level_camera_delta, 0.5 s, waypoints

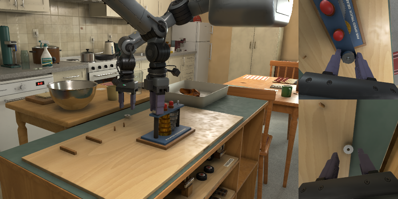R -102 352 1256, 0 100 0, -94 0 35, 48. L 31 281 961, 0 100 -1, 41 -1 -91, 37. Base. Camera 425, 0 25 97, 100 -1 0

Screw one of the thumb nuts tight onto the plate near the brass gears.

R500500500500502500500 L500500501500374501500 B500500500
